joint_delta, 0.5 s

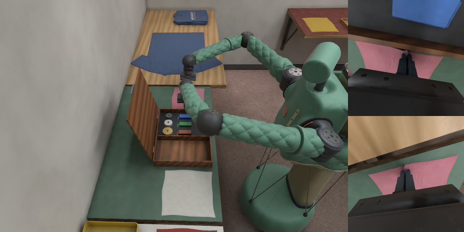R joints 88 73 -90 109 -85 83 -51, 698 -454 15, 1 15 -99, -100 5 0, 2. L joints 107 4 -112 92 -71 61 -12, 707 -245 15, 0 -15 -99, 100 -4 0, 2. Torso joints 495. Base. Camera 689 1014 1189, 6 -71 -70, -100 -5 -3

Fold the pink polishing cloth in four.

R552453510431529558478499 L518502534437539556445499 T499 B500500500
